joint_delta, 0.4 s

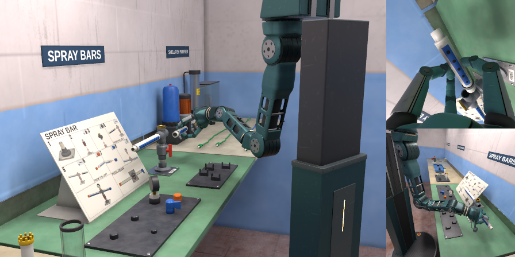R joints 9 7 107 19 -29 -147, 621 23 157, 73 50 -47, -68 58 -44, 12, tips 0 -5 152, 27 16 151, -5 3 151. Torso joints 743. Base. Camera -782 1040 504, 77 -60 -20, -62 -79 -1

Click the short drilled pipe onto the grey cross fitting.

R461488468492627558513t500528479i466480479m531482470 B500500500
